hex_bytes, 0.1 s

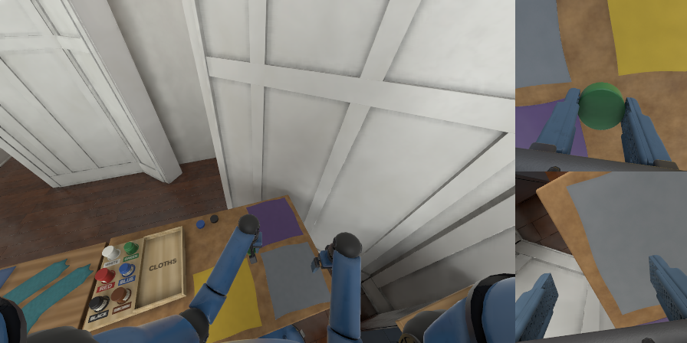R 275 756 215, 0 100 0, -100 0 -4, 94. L -29 792 302, 1 100 0, -100 1 2, 44. Base. Camera 875, 0 71 71, 100 0 0

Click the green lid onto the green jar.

8008008008008008000007F98E17A68037FD7DBA3E800800800
